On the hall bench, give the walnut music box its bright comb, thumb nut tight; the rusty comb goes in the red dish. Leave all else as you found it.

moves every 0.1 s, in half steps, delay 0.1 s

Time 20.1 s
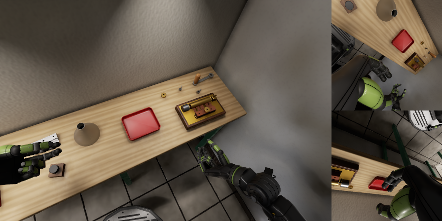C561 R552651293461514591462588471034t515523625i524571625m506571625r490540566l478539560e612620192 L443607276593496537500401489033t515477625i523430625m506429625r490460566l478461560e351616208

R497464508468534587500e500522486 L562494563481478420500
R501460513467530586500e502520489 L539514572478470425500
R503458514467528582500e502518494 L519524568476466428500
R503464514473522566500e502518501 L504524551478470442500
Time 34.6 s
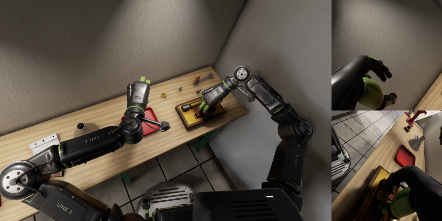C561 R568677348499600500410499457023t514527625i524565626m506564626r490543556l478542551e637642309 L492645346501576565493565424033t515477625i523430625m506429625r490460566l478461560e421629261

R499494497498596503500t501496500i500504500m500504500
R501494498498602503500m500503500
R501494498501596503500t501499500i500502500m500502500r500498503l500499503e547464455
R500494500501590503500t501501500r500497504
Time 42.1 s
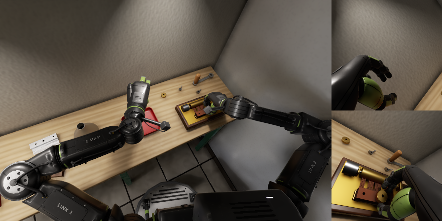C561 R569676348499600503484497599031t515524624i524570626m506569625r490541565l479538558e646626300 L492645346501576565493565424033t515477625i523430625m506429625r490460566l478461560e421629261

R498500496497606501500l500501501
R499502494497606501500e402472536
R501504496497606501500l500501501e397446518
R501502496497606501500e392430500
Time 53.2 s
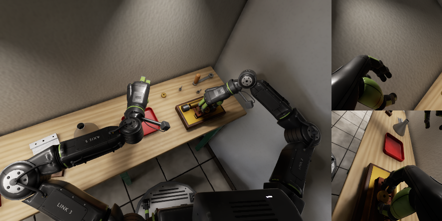C561 R568677348499600500400499492028t514525625i524568625m506567625r490543556l478542551e646643304 L492645346501576565493565424033t515477625i523430625m506429625r490460566l478461560e421629261

R500494500499592504500t501500500l500499503
R500494500499588502500r500499506l501498505
R500496500499588502500r500499504l500499503
R500496500499588502500l500500503
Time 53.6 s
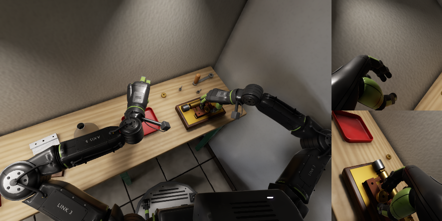C561 R568676348498600501418497557031t515524625i524569625m506570625r490541560l478540555e653637296 L492645346501576565493565424033t515477625i523430625m506429625r490460566l478461560e421629261

R501496498499590502500r500500502l500500502e474490521
R501498496499598502500r500500502l501499502
R501500496497604501500r500500502l501500501
R498500496497606501500i499500500r500500502l501500501e417462548
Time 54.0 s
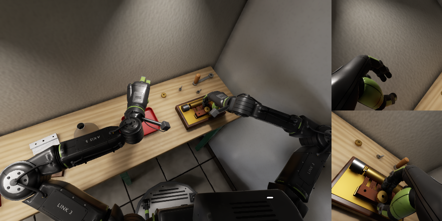C561 R568676348498600502473497596031t515524625i524569625m506570625r490541564l478539558e649634300 L492645346501576565493565424033t515477625i523430625m506429625r490460566l478461560e421629261

R498500496497606498500l500500501
R499502494497606498500e399448536
R499502494496608499500e397424518
R502500497497608501500e395414502
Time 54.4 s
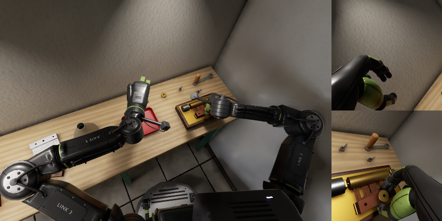C561 R568677347500600501550499587031t515524625i523569625m506570625r490540566l479539560e630625309 L492645346501576565493565424033t515477625i523430625m506429625r490460566l478461560e421629261

R501500498499606502500e396422493
R502500501499606502500e405446492
R502500501499588502500e427476497
R502500501499548502500
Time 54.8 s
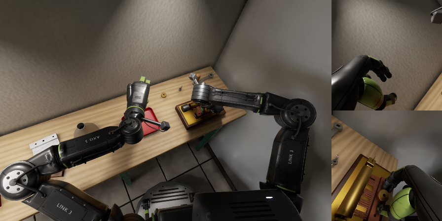C561 R568677347500600500597500524031t515524625i523569625m506570625r490540566l478539560e608610309 L491645346501576565493565424033t515477625i523430625m506429625r490460566l478461560e421629261

R503498499
hold
hold
R502498497500496500500t500506500i500495500m500495500
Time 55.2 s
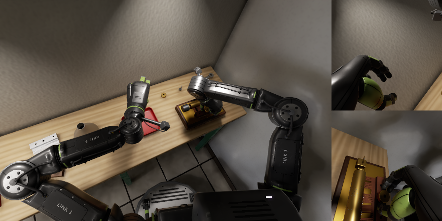C561 R568677348500600500600500503031t515524625i523569625m506570625r490540566l478539560e604609309 L492645346501576565493565424033t515477625i523430625m506429625r490460566l478461560e421629261

R501498498500494500500
R501498498502494501500t500506500i500495500m500495500
R501498498503492499500t500500499i500499500m500495500
R501498498501486498500m500495500
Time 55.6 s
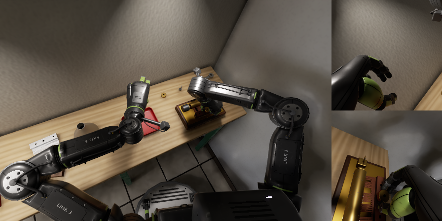C561 R568677347500600500600500507023t515527625i523566626m506565626r490540566l478539560e605609308 L491645346501576565493565424033t515477625i523430625m506429625r490460566l478461560e421629261

R501498498500474500500t501504499i500497499m500499499
R499498497500440500500t501511498i500494498m500498498r500500499l500500499e533484486
R501496496501404498500t501516497i499492498m500495497r500500497l501500497
R501496496502388497500t500516496i499491498m500493497e578486473
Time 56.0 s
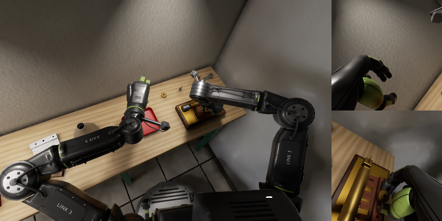C561 R568677347500600500595500531021t516528624i524565626m506564625r490540566l478539560e608607307 L491645346501576565493565424033t515477625i523430625m506429625r490460566l478461560e421630261

R502494497502386497500t500514496r500500497l501501497
R503494499503384499500i498490497r500500497l501501497e606514467
R503494502503386499500
R503494502503390499500r500500497l500500498e604538463
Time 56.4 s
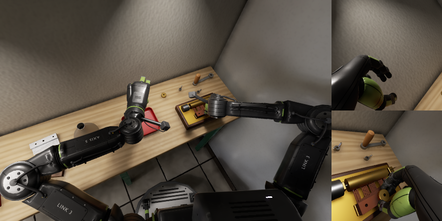C561 R568677347500600501539499592020t515530624i524565626m506564625r490540562l479540556e628607301 L492645346501576565493565424033t515477625i523430625m506429625r490460566l478461560e421630261

R501494503503396499500
R501492503503406499500r500501497l500500498
R501492503502418501500
R499492502502424501500
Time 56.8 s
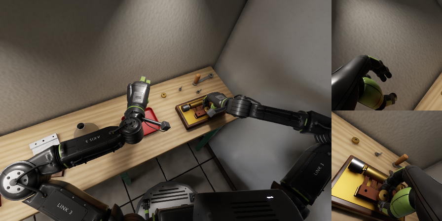C561 R568677348499600502463498593020t515529624i524565626m506563625r490541559l479540553e647616294 L492645346501576565493565424033t515477625i523430625m506429625r490460566l478461560e421629261

R498492499502426501500r499501498l500501499
R497492498502426501500e515554510
R495492497502426501500e507574522
R496494495502420501500e493584532
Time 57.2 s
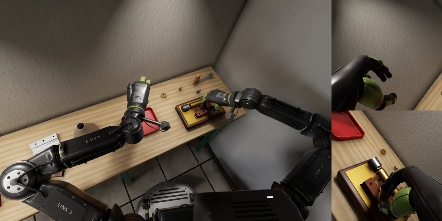C561 R568677348498600501419498558020t515529624i523564625m506563625r490542556l478541552e653626294 L492645346501576565493565424033t515477625i523430625m506429625r490460566l478461560e421629261

R496494495502408501500e471578543
R498496496501398498500
R499498497502390494500t500515496i499493498r500501500l500501499
R499500497503400492500
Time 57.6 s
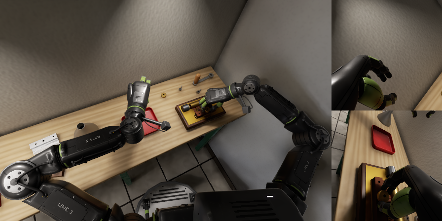C561 R568677348497600500400497495020t515528624i523564625m506563625r490542556l478541552e647641303 L492645347501576565493565424033t515477625i523430625m506429625r490460566l478461560e421629261

R501498496502440497500t500513496m500495498
R502498497t500515496m500494498
hold
hold
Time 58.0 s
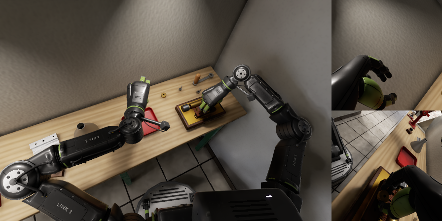C561 R568677348499600500413499450020t514528624i523564625m506563625r490543556l478542551e636643310 L491645346501576565493565424033t515477625i523430625m506429625r490460566l478461560e421629261

R501498498498508499500t501510498i500495499m500496499
R501498498500520500500t501502500i500499500m500499500
R501496496501554503500t500498500i500502500m500501500e544492474
R501494496499586504500t501497500i499504500m500504500
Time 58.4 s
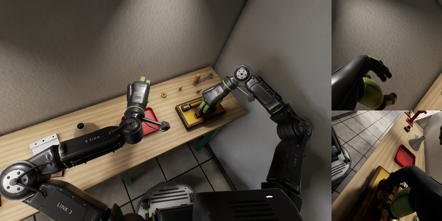C561 R568677348499600500410499456021t513528625i524564625m506564625r490543556l478542551e638643309 L491645346501576565493565424033t515477625i523430625m506429625r490460566l478461560e421629261

R501494498499600504500t501497500i500505500m500504500
R500492500499600504500i500503500e553470453
R500494500499594502500m500502500r500499502l500499501e537464462
R500494500499588502500l500498504
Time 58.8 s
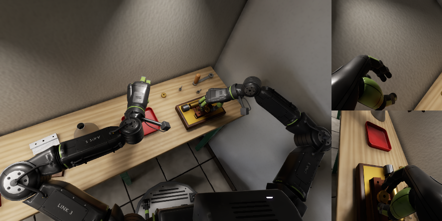C561 R568677348498600501403498524029t514524625i524569625m506568626r490543556l478542551e651639299 L492645346501576565493565424033t515477625i523430625m506429625r490460566l478461560e421630261

R500496500499586502500t501500500r500498506l501497504
R501496498501584503500r500499504l501499505e493464496
R501496498501586503500
R501498498499590502500r500500502l500500503e462460521
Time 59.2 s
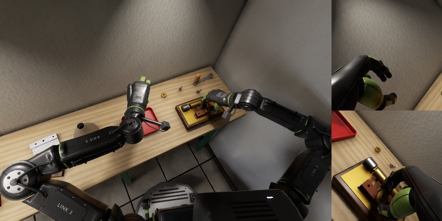C561 R568676348498600502431497572030t514524625i524569625m506569626r490541560l478539555e653632295 L492645346501576565493565424033t515477625i523430625m506429625r490460566l478461560e421630261

R499500497497596501500r500500502
R499500494497602501500r500500502l500500502e425456541
R499500494497606501500r500500502
R499500497497608501500r500500502l501500501
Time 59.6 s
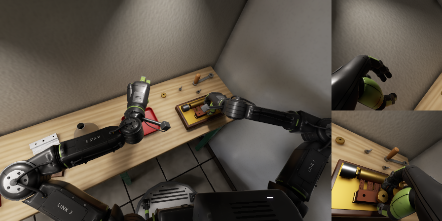C561 R568676348499600502503498600030t515524625i524569625m506569626r490541564l478539558e642623302 L492645346501576565493565424033t515477625i523430625m506429625r490460566l478461560e421629261

R498502496497606501500e399470536
R498502496496606499500r500500501e392446517
R501502496497606501500e391436502
R501500498499606502500e401452497
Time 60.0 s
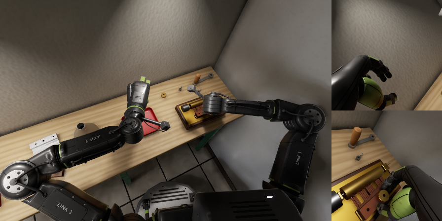C561 R568677347500600501573499568030t515524625i524569625m506569626r490541565l479539559e621615308 L492645346501576565493565424033t515477625i523430625m506429625r490460566l478461560e421629261

R503500499498604503500e420480502
R502500501499570502500
R503500499500528500500
hold
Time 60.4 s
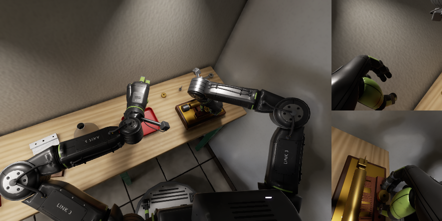C561 R568677347500600500600500505030t515524625i524569625m506569626r490541566l479539559e604609309 L491645346501576565493565424033t515477625i523430625m506429625r490460566l478461560e421630261

hold
R501498498499496502500t500505500i500496500m500496500
R500498500499492502500t500507500i500495500m500495500
R501498498500492500500i500495500m500494500
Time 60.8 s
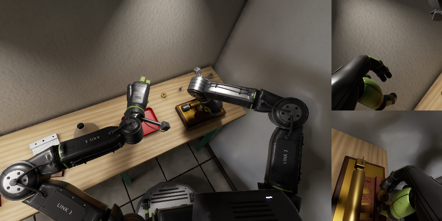C561 R568677347500600500600500504028t515525625i524568625m506568626r490541566l479539559e604609309 L491645346501576565493565424033t515477625i523430625m506429625r490460566l478461560e421630261

R503498499502492501500t500501500i500499500m500494500
R503498499502486501500t500503499i500498499m500499499
R502498497501474498500t501509498i499496499m500498499e509488494
R499498497501440498500t501515496i499494499m500496498r500500497l500500497
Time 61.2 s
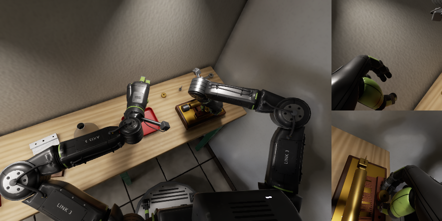C561 R568677347499600500599501511023t515526625i524565626m506563626r490541566l479539559e606609308 L491645346501576565493565424033t515477625i523430625m506429625r490460566l478461560e421630261

R499496497501404498500l501500497
R502496497502388497500t500512497i499493498m500495498r500500497e579486471
R504496498504384498500i499492498r500500497l501501498
R503494499503384499500t500513496i499491497m500494497l500500498e606514467
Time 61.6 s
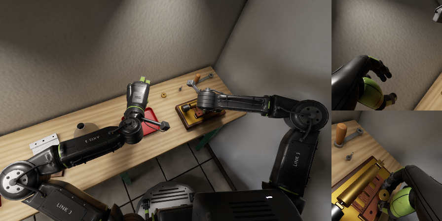C561 R568677347501600501574499567021t515529625i524566626m506564626r490540563l479539557e617605304 L491645346501576565493565424033t515477625i523430625m506429625r490460566l478461560e421630261

R502494501501386498500t500515496m500493497r500500497l500500498
R501494503503390499500i499490497r500501497l500500498e601538464
R501492503503396499500l500501498
R501492503503406499500t502516495i499492497r500501497l500501498
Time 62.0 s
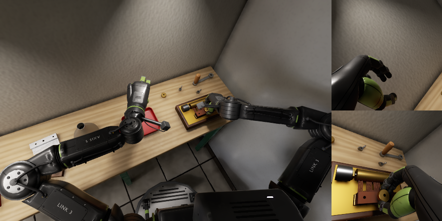C561 R568677348500600502498498600020t514529625i524565625m506563625r490541559l479540554e639611297 L492645346501576565493565424033t515477625i523430625m506429625r490460566l478461560e421629261

R499492502502418501500l500501498
R497492501502424501500
R496492499503426502500i498492498r499501499l500501499
R495492497503426502500e516554508
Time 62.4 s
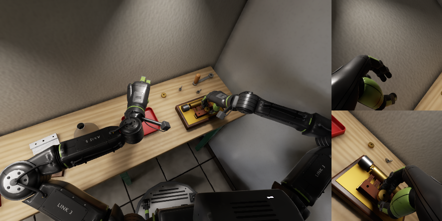C561 R568677348499600501438498578020t515529625i524565625m506563625r490541557l478541552e651620293 L492645346501576565493565424033t515477625i523430625m506429625r490460566l478461560e421629261

R493492496502424501500e503572524
R494492494500418500500e488580536
R494494494500408500500e470580545
R496496492501398498500
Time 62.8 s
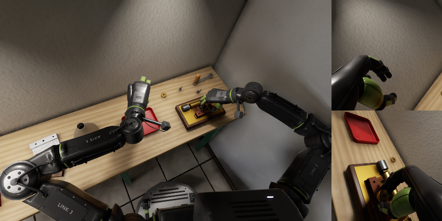C561 R568677348497600501405497532020t515529625i524565625m506563625r490542556l478542551e652635297 L492645347501576565493565424033t515477625i523430625m506429625r490460566l478461560e421629261

R497498493501390496500
R499498494502398494500
R499498494501440496500
hold
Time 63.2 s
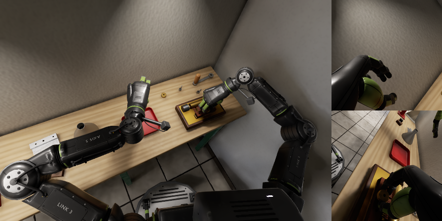C561 R568677348498600500409499458020t515529624i524565625m506563625r490542556l478542551e638643309 L492645347501576565493565424033t515477625i523430625m506429625r490460566l478461560e421629261

hold
hold
R501498498500500500500
hold
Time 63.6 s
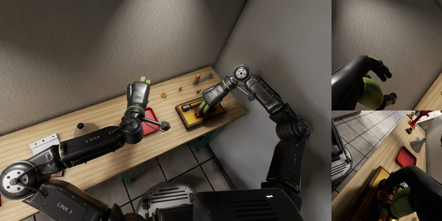C561 R568677348499600500413499451020t515529624i524565625m506563625r490542556l478542551e636643310 L492645346501576565493565424033t515477625i523430625m506429625r490460566l478461560e421629261

hold
hold
R501498498500500500500
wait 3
R501498496501506498500t501513496m500495498r500501500
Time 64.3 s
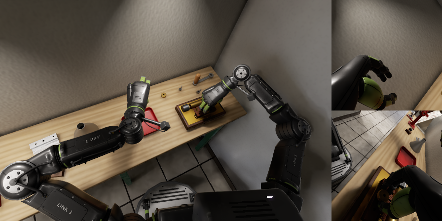C561 R568677348498600500413498450020t515529624i524565625m506563625r490542556l478542551e636643310 L492645346501576565493565424033t515477625i523430625m506429625r490460566l478461560e421629261

R502498494499518497500t500506499i500497499m500498499
R502494494497554501500t500499500i500501500m500501500r500499500
R499492494498586503500t501498500i500503500m500503500r500499500
R501492496499600504500t501496500i500506500m500504500e572486447
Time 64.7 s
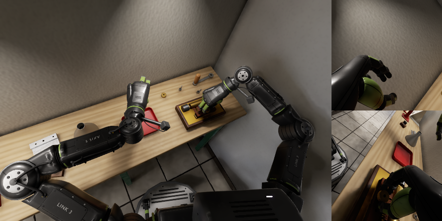C561 R568677348499600500405499468022t513527625i524565625m506564625r490543556l478542551e640643307 L491645347501576565493565424033t515477625i523430625m506429625r490460566l478461560e421629261

R501492498499602504500i500504500e557468451
R500494500499596504500i500502500m500502500e538462461
R500496500501586503500m500502500r500500502l500499501
R500496500501584503500t501500500r500500504l501498503
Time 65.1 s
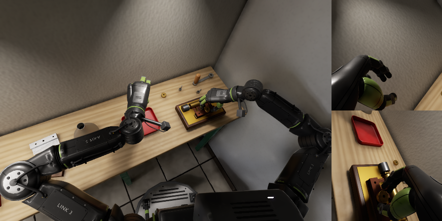C561 R568676348498600501408498540030t514524625i524570625m506568625r490542556l478542551e652637297 L492645346501576565493565424033t515477625i523430625m506429625r490460566l478461560e421629261

R500494500499584502500r500499503l500499503
R501496498499586502500r500499506l501499505e480462508
R499498497500590500500
R501498496498598499500r500500504l500500503
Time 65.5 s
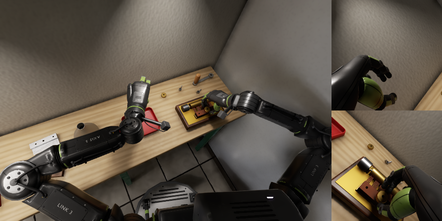C561 R568676348498600502450497587031t515524625i524570625m506569625r490541561l478540555e652631296 L492645346501576565493565424033t515477625i523430625m506429625r490460566l478461560e421629261

R501500496497602501500r500500502l500500502e426460542
R498500496497606501500r500500502
R498500496497606501500
R499502494497606501500l501500501e402472536
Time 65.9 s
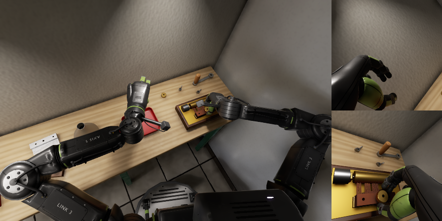C561 R568676348500600502523498597031t515524625i524570625m506569625r490541565l478540558e637623305 L492645346501576565493565424033t515477625i523430625m506429625r490460566l478461560e421629261

R499504494497606501500e397448518
R501502496497606501500e393430501
R501500498497606501500e399440493
R502500501498604503500e416468497
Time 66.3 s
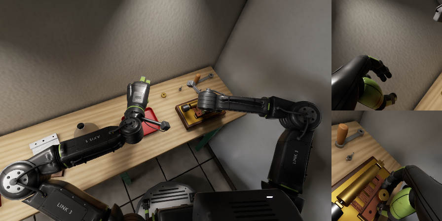C561 R568677347501600501585499552031t515524625i524570625m506569625r490541566l479539559e616612309 L491645346501576565493565424033t515477625i523430625m506429625r490460566l478461560e421629261

R502500501501570503500
R503498499502528501500
hold
hold
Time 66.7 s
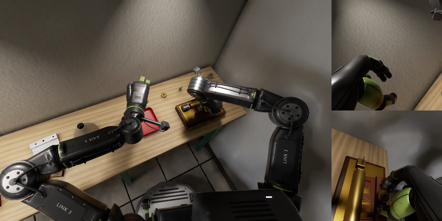C561 R568677347500600501600500503031t515524625i524570625m506569625r490541566l479539559e604609309 L491645346501576565493565424033t515477625i523430625m506429625r490460566l478461560e421629261

R501498498499496502500t500505500i500497500m500497500
R500500500497492501500t500506500i500495500m500495500
R500500500500492500500t500506500
R501498498500492500500t500500499i500495500m500495500
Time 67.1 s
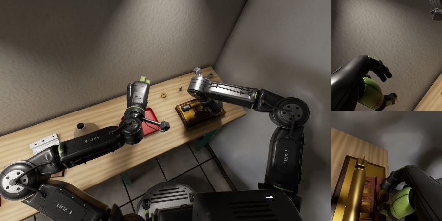C561 R568677347500600500600500505025t515527625i524567625m506567625r490541566l479539559e605609309 L491645346501576565493565424033t515477625i523430625m506429625r490460566l478461560e421629261

R504498498500486500500t500501499i500499500m501500500
R501498498500474500500t501507498i499497499m500498499
R499496497501440498500t501514497i499496498m500497498r500500497l500500497e529482486
R501496496502404497500t501516496i499493498m499494498
